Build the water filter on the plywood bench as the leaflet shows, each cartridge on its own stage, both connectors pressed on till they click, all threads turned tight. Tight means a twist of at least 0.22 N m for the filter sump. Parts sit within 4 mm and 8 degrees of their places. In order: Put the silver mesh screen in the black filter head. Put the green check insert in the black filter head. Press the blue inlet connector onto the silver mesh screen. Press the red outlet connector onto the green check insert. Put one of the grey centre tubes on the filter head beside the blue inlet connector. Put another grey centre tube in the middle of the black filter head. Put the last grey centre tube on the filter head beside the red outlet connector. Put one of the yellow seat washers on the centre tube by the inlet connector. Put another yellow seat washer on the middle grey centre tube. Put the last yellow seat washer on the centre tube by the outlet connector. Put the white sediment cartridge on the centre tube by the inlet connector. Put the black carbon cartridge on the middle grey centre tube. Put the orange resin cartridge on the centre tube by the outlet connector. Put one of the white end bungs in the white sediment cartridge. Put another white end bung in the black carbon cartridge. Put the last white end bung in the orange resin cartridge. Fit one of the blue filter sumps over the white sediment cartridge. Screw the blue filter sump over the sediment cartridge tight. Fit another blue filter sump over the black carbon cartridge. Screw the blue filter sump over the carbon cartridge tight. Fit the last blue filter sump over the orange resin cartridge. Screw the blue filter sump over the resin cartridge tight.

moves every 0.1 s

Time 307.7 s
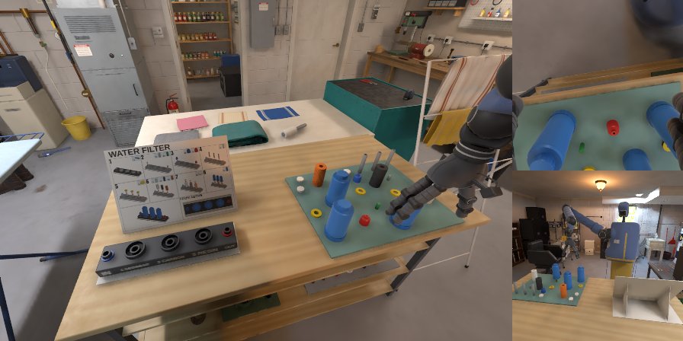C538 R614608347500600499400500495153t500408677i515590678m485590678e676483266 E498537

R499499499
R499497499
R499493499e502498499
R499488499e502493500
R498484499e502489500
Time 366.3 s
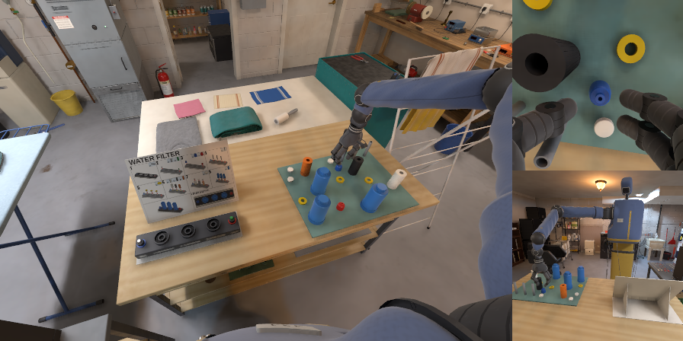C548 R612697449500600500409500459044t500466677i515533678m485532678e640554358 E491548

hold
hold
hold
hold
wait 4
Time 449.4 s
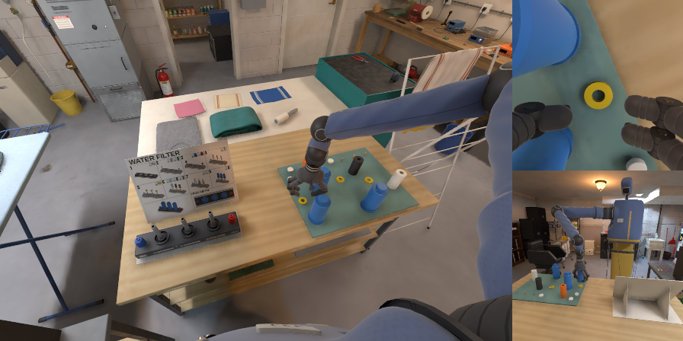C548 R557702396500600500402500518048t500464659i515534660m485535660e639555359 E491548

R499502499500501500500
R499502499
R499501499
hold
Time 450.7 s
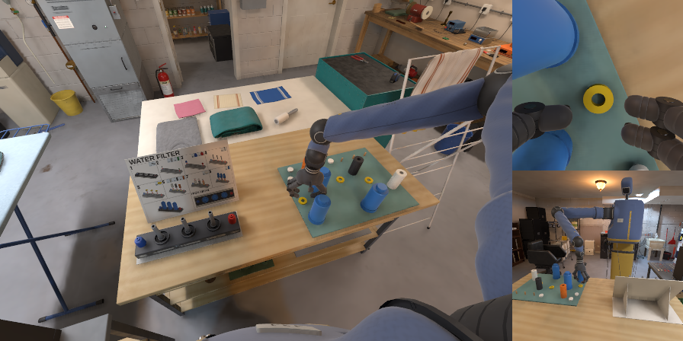C548 R557705396500600500402500519048t500464659i515534660m485535660e638557360 E491548

R499520499e493512504
R499519499e493510504
R499515499
R499510499
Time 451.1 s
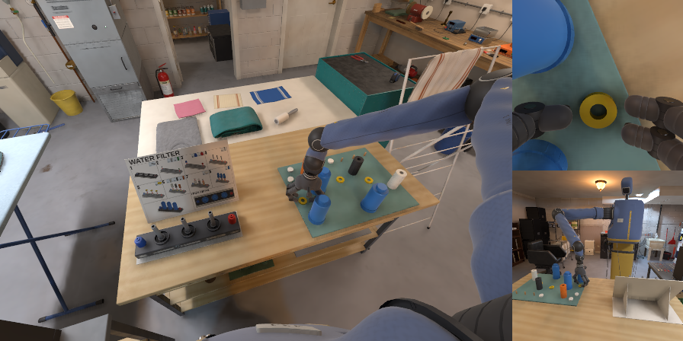C548 R556714396500600500402500519048t500464659i515534660m485535660e635562361 E491548

R499505498
R499502498
hold
hold
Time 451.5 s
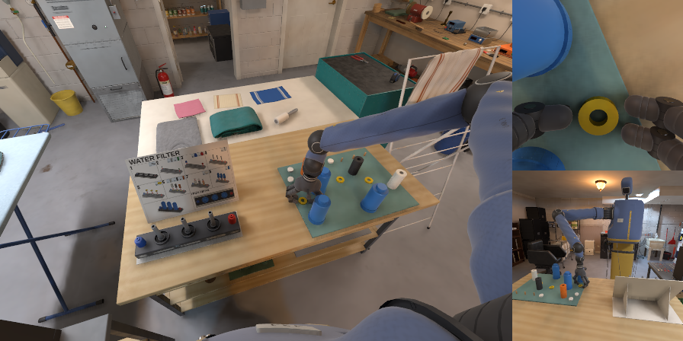C548 R556716396499600500402500519048t500464659i515534660m485535660e635563361 E491548

hold
Rt500504500i500495500m500495500
hold
Ri500495500m500495500
Rt500506500i500495500m500495500
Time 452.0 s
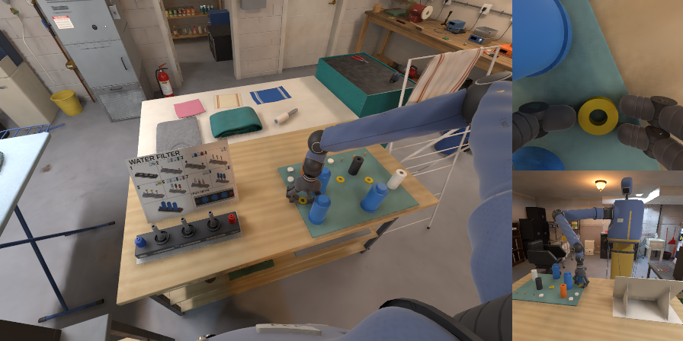C548 R556716396499600500402499519039t500468659i515529660m485530660e635563361 E491548

Ri500495500m500495500
Ri500495500m500495500
Rt500503499i500495500m500495500
Ri500495500m500495500
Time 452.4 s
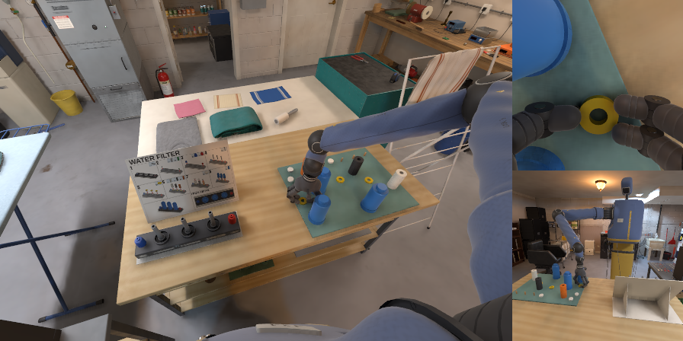C548 R556716396499600500402499519030t500473659i515524660m485525660e635563361 E491548

Rt500498499i500500501m500499500
Rt500500499i500499499m500499499
Rt500501499
Rt500503500i500498499m500497499
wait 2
R499491499
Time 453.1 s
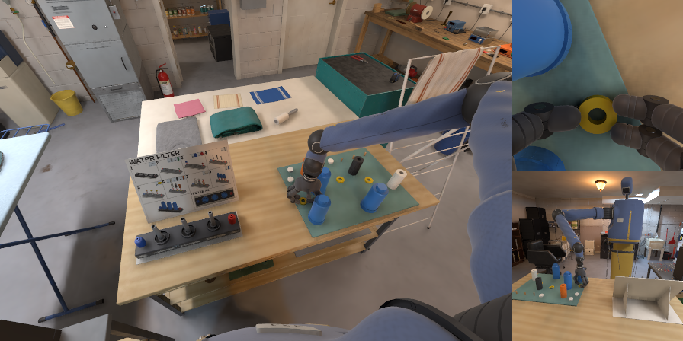C548 R556716396499600500402500519029t500473658i515523660m485524660e635563361 E491548

R499482499
R497472498
R493464497e501482500
R484457495e499477502
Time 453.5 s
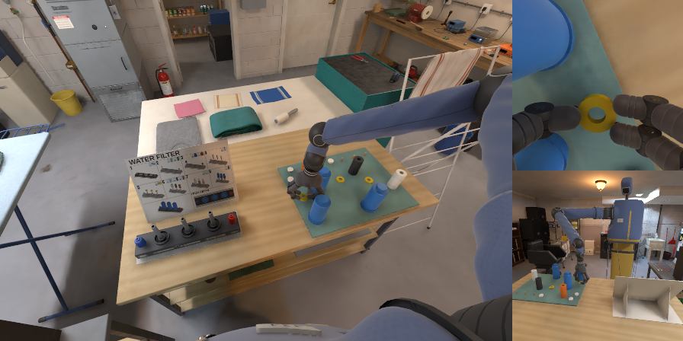C548 R555705395499600500402499519028t500473659i515523660m485523660e637557360 E491548

R476454492500501499500e494479505
R468458489499502499500
R461462487499502499500e480484513
R456469486500502500500e473487516
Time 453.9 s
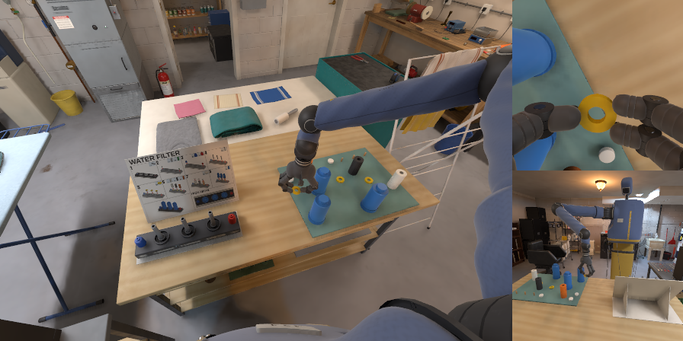C548 R544689392500600500402499520028t500473659i515523660m485523660e632548364 E491548

R453474485499502500500e469488518
R452478484499502500500
R450482483500503500500
R449485483500503500500e461497518
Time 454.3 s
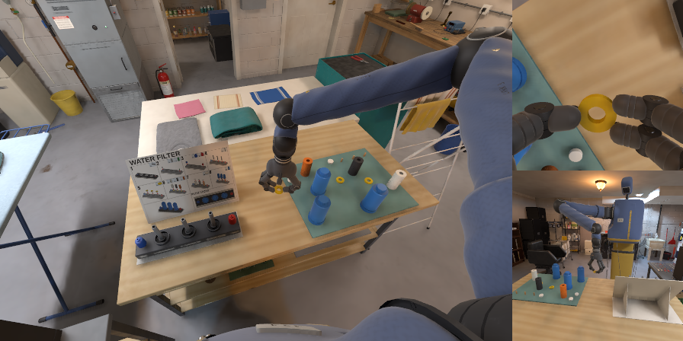C548 R522678385500600501403500525028t500473659i515523660m485523660e617545372 E491548

R448487483499502500500e457497518
R448489483499502500500e455498517
R449490483500503500500
R449491482500503500500
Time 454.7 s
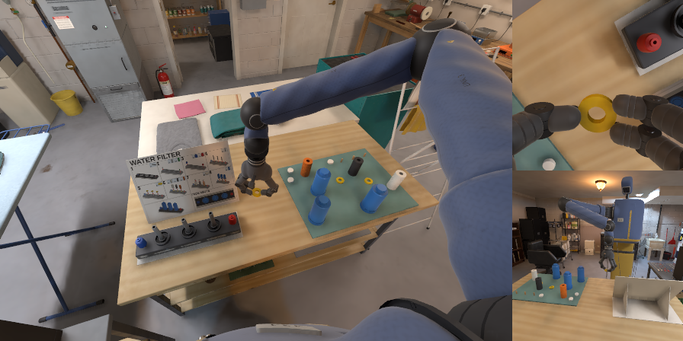C548 R502674378500600500404500528028t500473659i515523660m485523660e596543379 E491548

R448491482500502501500
R448489483500502501500e454498509
R448490483500502500500t500503498m500498499
R447490482500503500500
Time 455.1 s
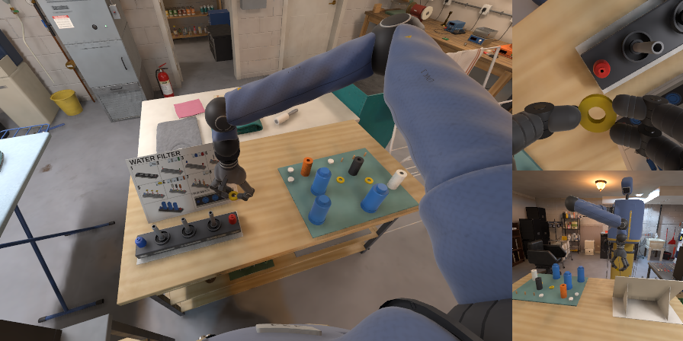C548 R477669370500600500405500532028t500473659i515523660m485523660e575542384 E491548

R447490482500503501500e450501503
R449491483500502500500e448487501
R449490483500502500500e445480498
R448490482500503501500e449486496
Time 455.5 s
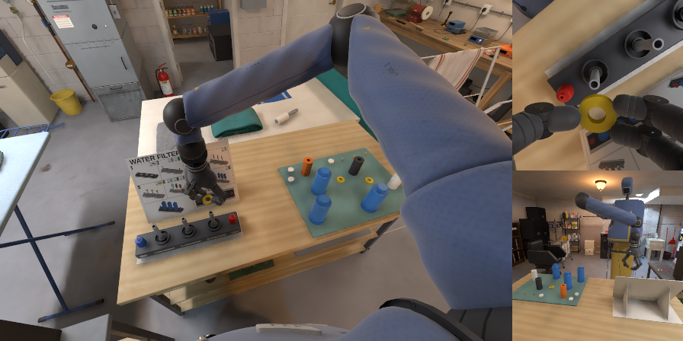C548 R454665363500600500407500536028t500473658i515523660m485523660e550537384 E491548

R448491482500503501500
R449491483
R450492483500502500500
R448495482500503501500e451500489
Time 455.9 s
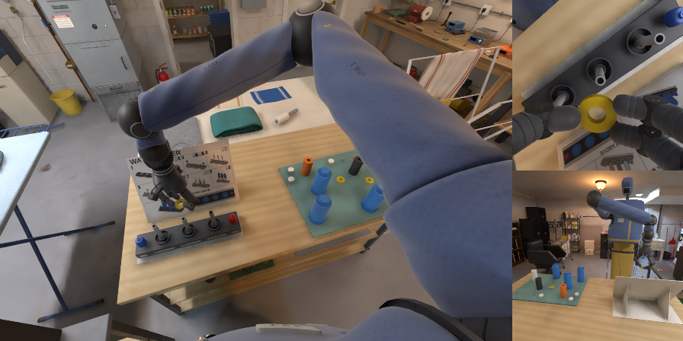C548 R432662356500600500408500539028t500473658i515523660m485523660e529536381 E491548

R448501482501503501500e446487484
R455510484501502500500e451493484
R464518487e462511488
R478523492500501501500e478521494
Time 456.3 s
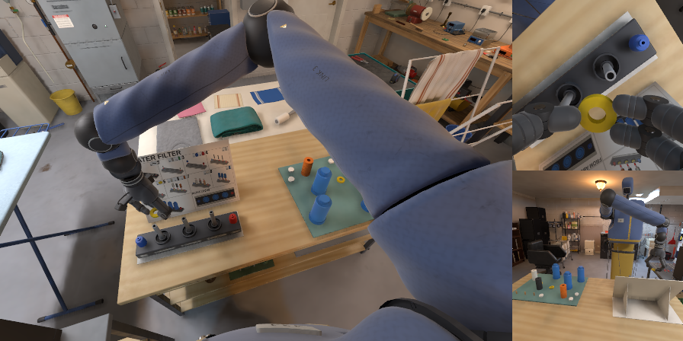C548 R413666349501600500409501542028t500473658i515523660m485523660e507535375 E491548

R490522497e490520498
R497516498e497513500
R500508499
hold
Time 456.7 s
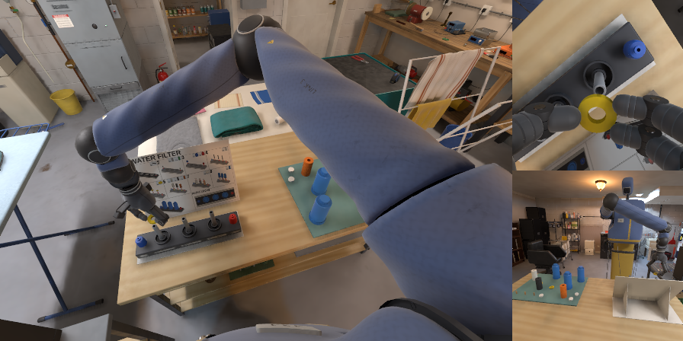C548 R410674348500600500410500543028t500473658i515523660m485523660e504541373 E491548

hold
R500499499
hold
hold
hold
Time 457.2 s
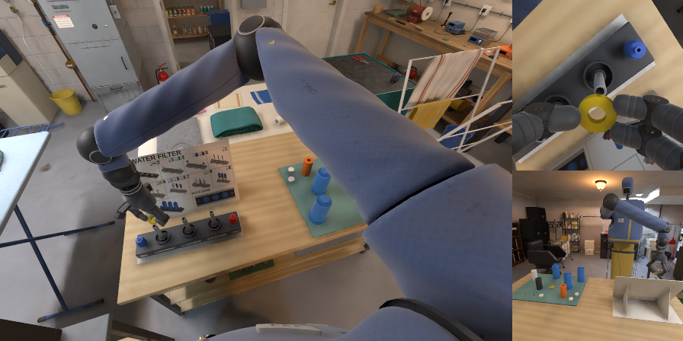C548 R410674348500600500410500543028t500473658i515523660m485523660e504541373 E491548

hold
R501500499
hold
hold
hold
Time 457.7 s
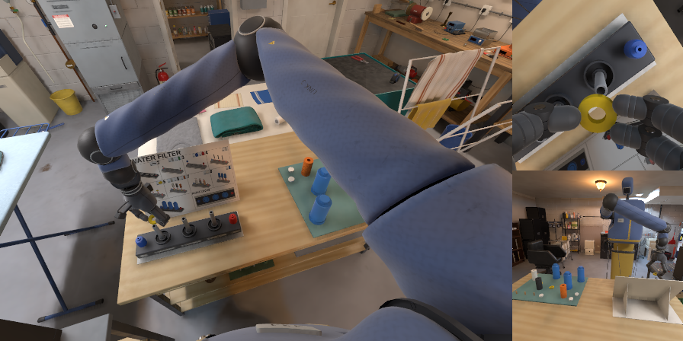C548 R410674348500600500410500543028t500473658i515523660m485523660e504541374 E491548

R497504496500500498500
R494510493500500496500
R493513492500500495500
R494512493501500496500
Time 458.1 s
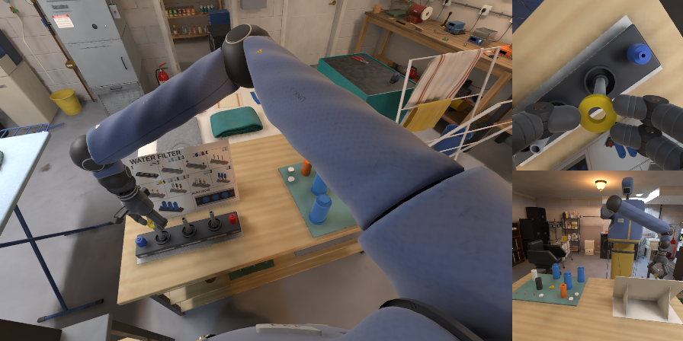C548 R408678347504600500410504543028t500473658i515523660m485523660e498544371 E491548

R497510496
R500508498
R501507499
R501508499
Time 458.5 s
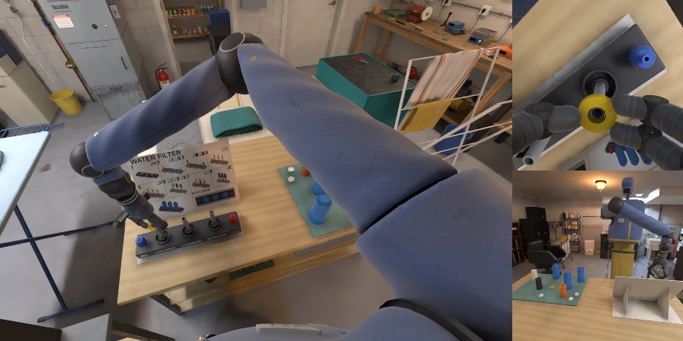C548 R408683346506600500410505543028t500473658i515523660m485523660e495547370 E491548

R500515499
R500523499e496517499
R500529499e494518497
R500530499
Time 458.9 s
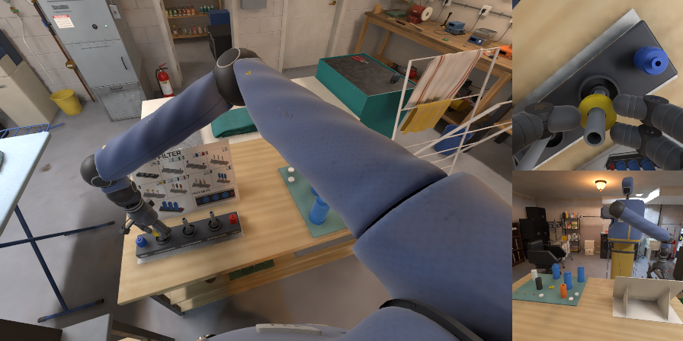C548 R408695346506600500410506543028t500473658i515523660m485523660e493554369 E491548

R500527500
R501524499
R501516499
R501509499e504517501
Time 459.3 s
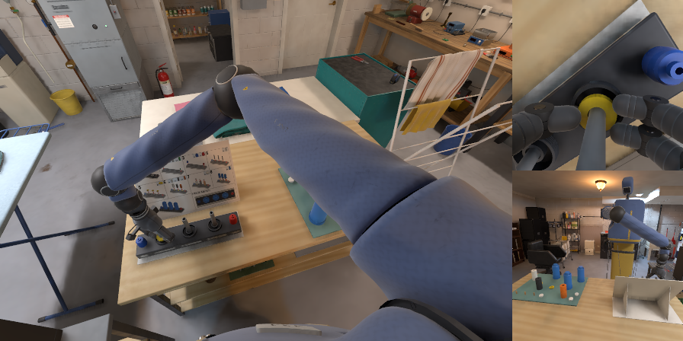C548 R408704346506600500410506543028t500473658i515523660m485523660e492562368 E491548

R500502499e503510501
Re500503500
hold
hold
Rt500502499i500499500m500499500
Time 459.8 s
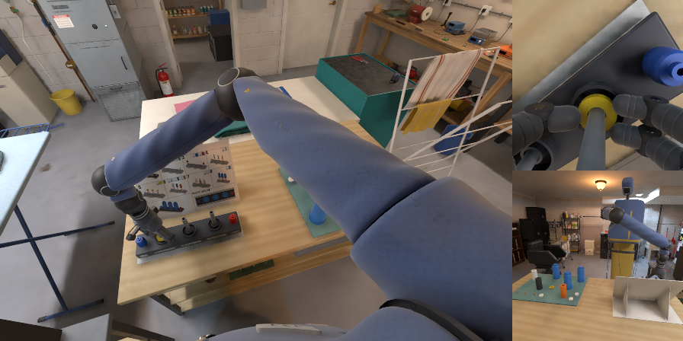C548 R408704346506600501410505543028t500473658i515523660m485523660e493564368 E491548

Rt500501500
Rt500499500i500501500m500501500
Rt500497500i500502500m500502500
Rt500496500i500504500m500504500
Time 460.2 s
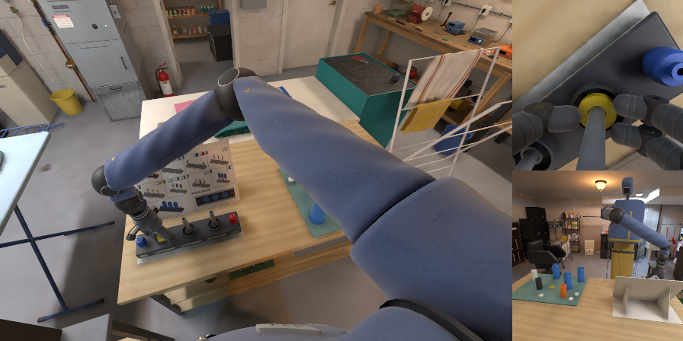C548 R408704346506600501410505543030t500472658i515524660m485524660e493564368 E491548

Rt500492500i500509500m500510500
Rt500494500i500508500
Ri500506500
hold
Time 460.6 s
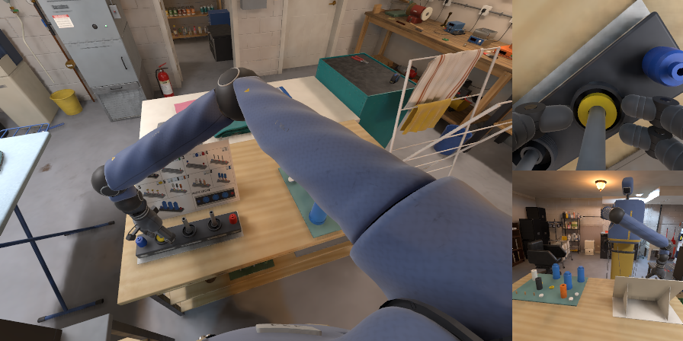C548 R408704346506600501410505543046t500465658i515533660m485534661e493564368 E491548

hold
R501492499i500502500
R501484499
R500473499
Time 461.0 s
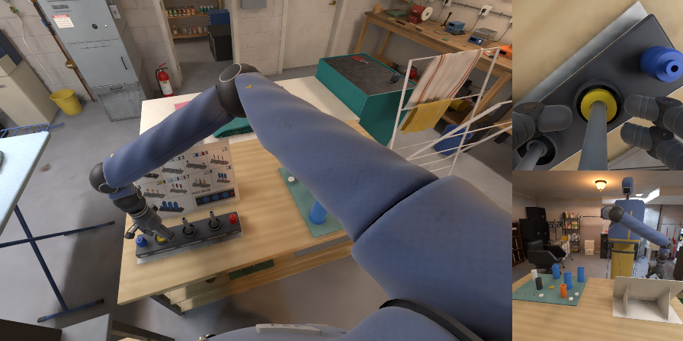C548 R408700346506600501410505543048t500464658i515535660m485534661e494562369 E491548

R501462500
R507452502
R514446505e519462509
R524448509499498500500e527460511
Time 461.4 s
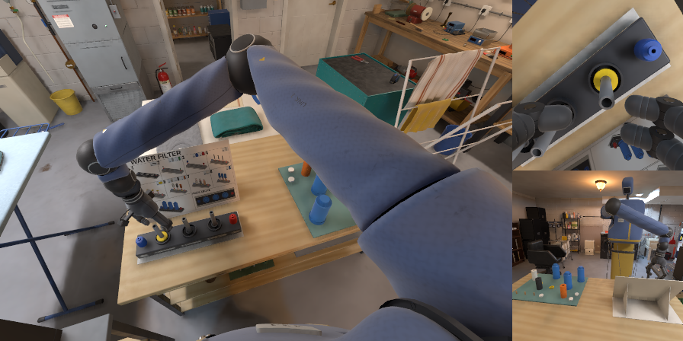C548 R412679348505600501410504542048t500464658i515535660m485534661e500549372 E491548

R533452512499497499500e536464513
R542461515499497499500e544471514
R549469519499497500500e551475514
R552477521499496500500e554481513
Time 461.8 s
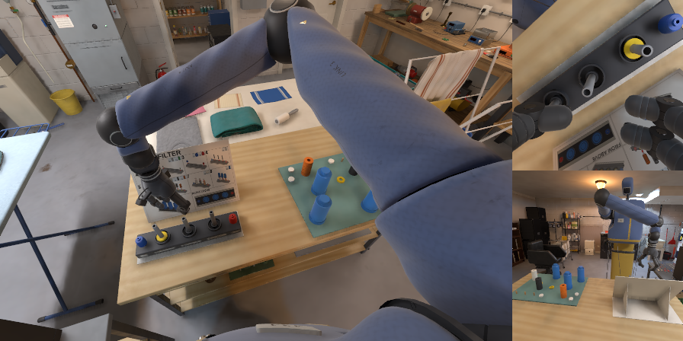C548 R431663355505600501407504538048t500464658i515535660m485534661e519533378 E491548

R554482521499496500500e556484511
R555488521499496499500e557487509
R554492521499496499500e555489506
R554495521499496499500
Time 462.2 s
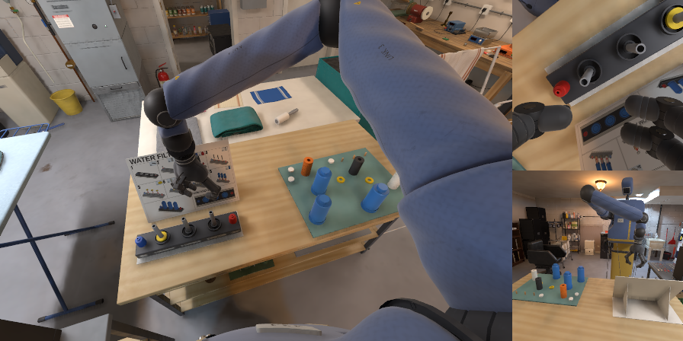C548 R455658365504600500405504532048t500464658i515535660m485534661e544527382 E491548

R555497521500496500500
R556499521500496500500e557496499
R555501521500496500500e554495496
R554501521500496500500e554497494
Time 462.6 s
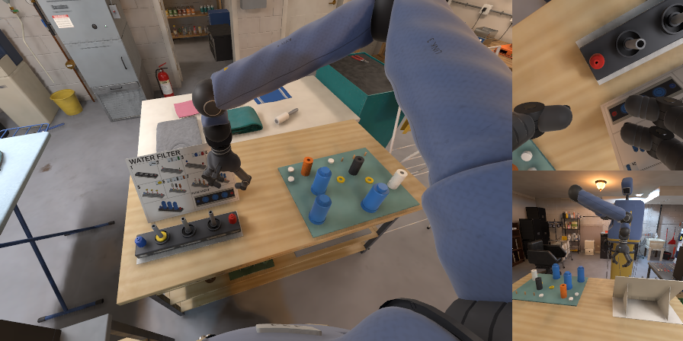C548 R480658375503600500403503525048t500464658i515535660m485534661e570524382 E491548

R554501521500496499500e554500493
R554501521500497499500e553501491
R555502522500496500500e553501488
R555501521500496500500e553499485
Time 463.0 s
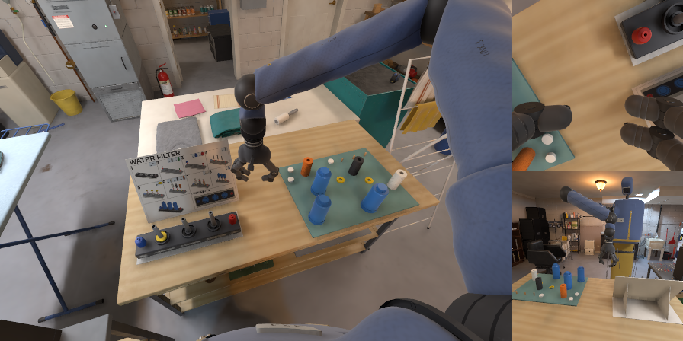C548 R504660385502600500402502519048t500464658i515535660m485534661e594524378 E491548

R555501521500496500500e551500483
R555501521500496500500e548502482
R555500521500496499500e547501481
R555501521500496500500e543502480
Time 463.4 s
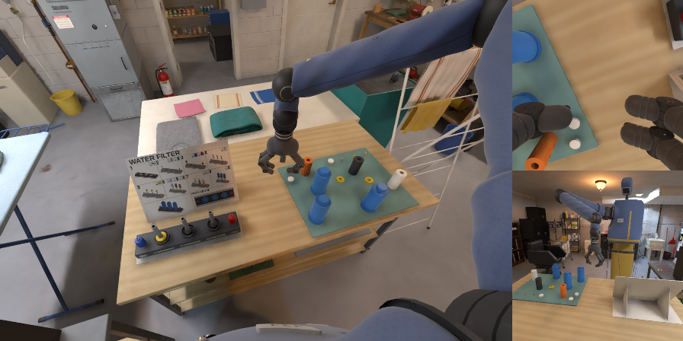C548 R528660395502600500401502513048t500464658i515535660m485534661e615523370 E491548

R555502521500496500500e542503479
R555501522501496500500e538504479
R555500522501496499500e540513478
R554501520500496499500e540521478
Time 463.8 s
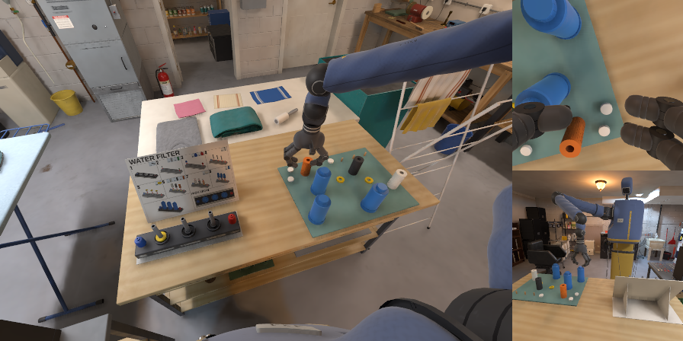C548 R553662406501600500400501506048t500464658i515535660m485534661e634525360 E491548

R554504520500497500500e534517479
R555506521500497500500e527508481
R553509520501496500500
R552512521501496500500e523521484
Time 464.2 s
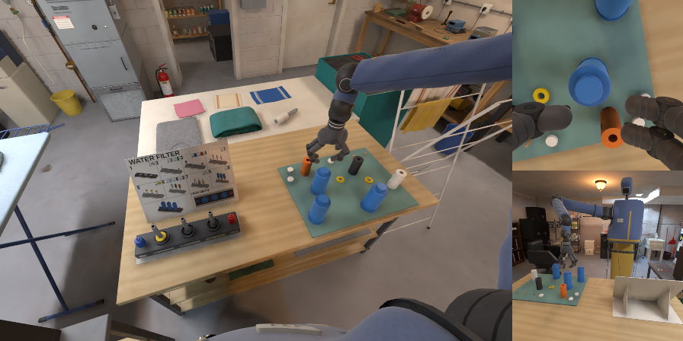C548 R577666416500600500400500500048t500464658i515535660m485534661e647530351 E491548

R552516520501496499500e519525487
R551522519501496499500
R547527518501497500500
R542535516501497500500
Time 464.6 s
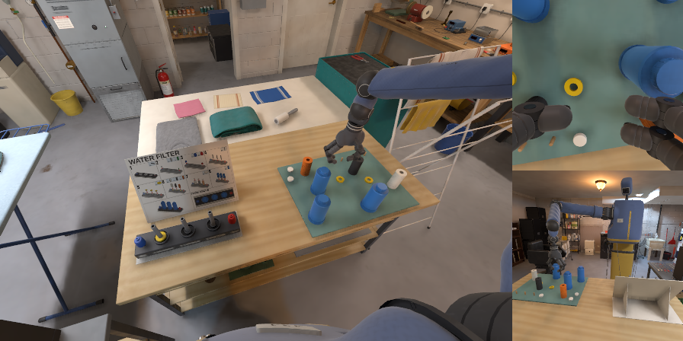C548 R599677425499600499400499495048t500464658i515535660m485534661e654539346 E491548

R535541513e498520504
R524543509501499499500e492520509
R515541506501499499500
R507531502e496526505
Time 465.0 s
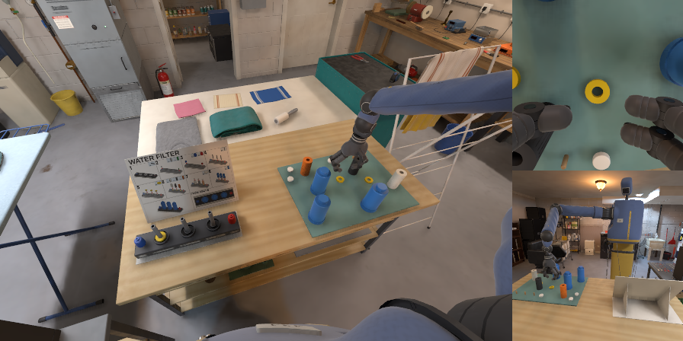C548 R609696429500600499400500493048t500464658i515535660m485534661e652548348 E491548

R502520500
R499511498502500500500e501518500
R498506498e500512501
R499505498e497507504
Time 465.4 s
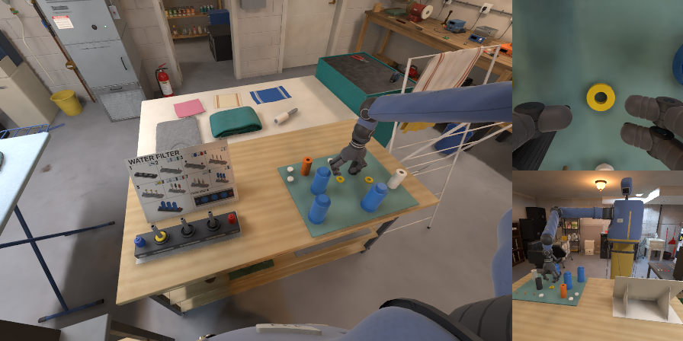C548 R610701429500600500400500492048t500464658i515535660m485534661e652554348 E491548

R498504500e496507504
hold
hold
hold
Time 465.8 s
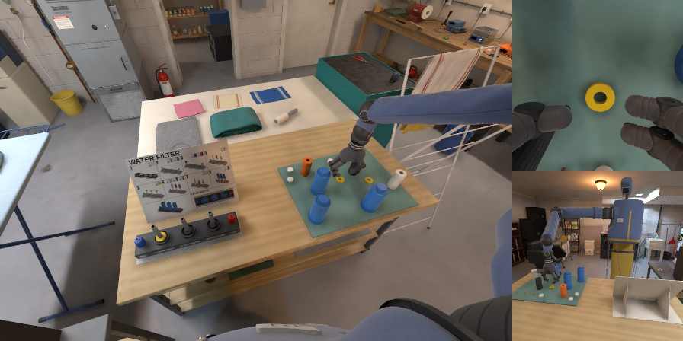C548 R610703429500600500400500492048t500464658i515535660m485534661e652556348 E491548

hold
hold
hold
R498498499
R497498499
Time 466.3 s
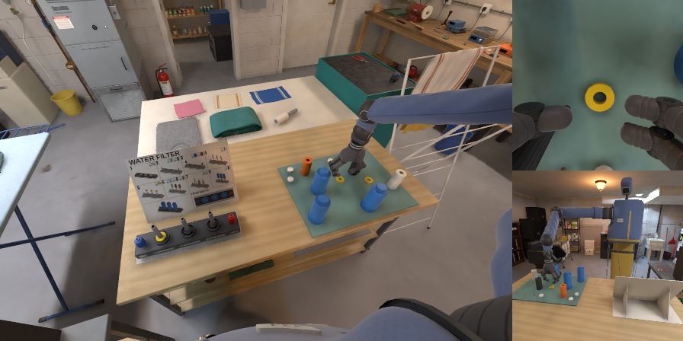C548 R609703429500600500400500492048t500464658i515535660m485534661e652556348 E491548

hold
R499498498
hold
R500499499
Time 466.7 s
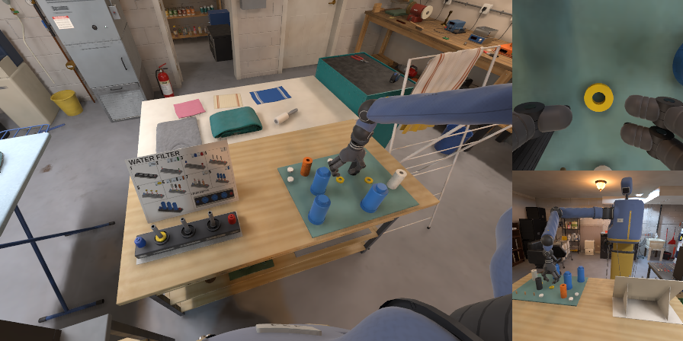C548 R609703429500600500400500492048t500464658i515535660m485534661e652556348 E491548

R499504499
R498510499
R499516499
R500520500
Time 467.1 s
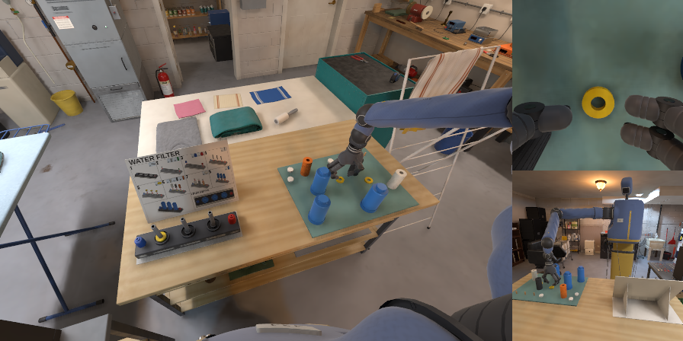C548 R609709429500600500400500492048t500464658i515535660m485534661e651558349 E491548

R499519500500500500500
R498515498
R499509498
R500505498
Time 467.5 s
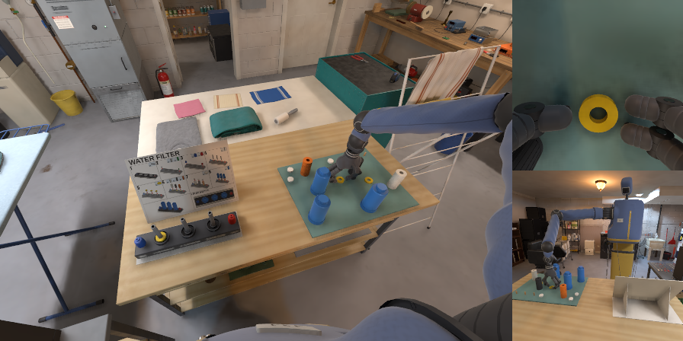C548 R609716429500600500400500492048t500464658i515535660m485534661e649563351 E491548

R500501499
R499499499
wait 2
Rt500503500i500496499m500497499
Rt500504500i500495499m500496499
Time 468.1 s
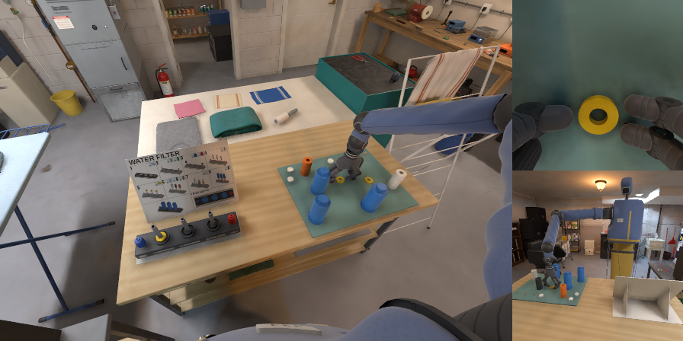C548 R609716429500600500400500492045t500466658i515533660m485533660e648563351 E491548

Ri500495500m500495500
Rt500506500i500495500m500495500
Ri500495500m500495500
Rt500504500i500495500m500495500
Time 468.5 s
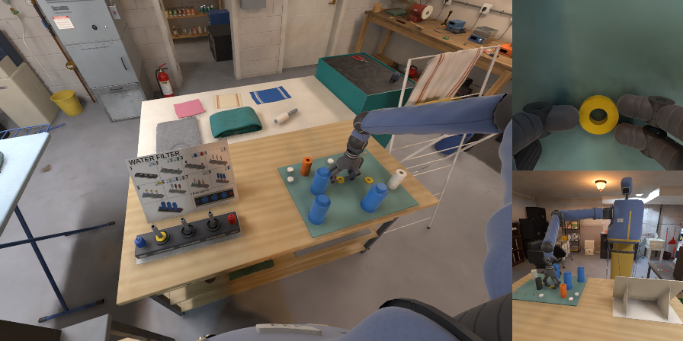C548 R609716429500600500400500492033t500472658i515527660m485527660e649563351 E491548

Rt500503500i500495500m500495500
Ri500495500m500495500
Rt500498500i500495500m500501500
Rt500499500i500500501m500499500
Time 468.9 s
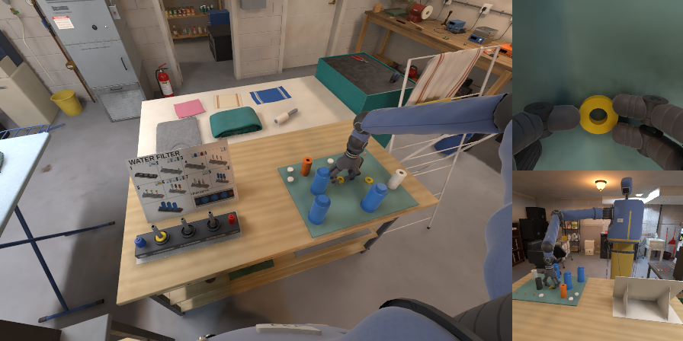C548 R609716429500600500400500492030t500471659i515522660m485525660e649563351 E491548

Rt500502499i500500499m500498499
Rt500502499i500500499
Rt500503499i500499499m500497499
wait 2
R499492499e498498502
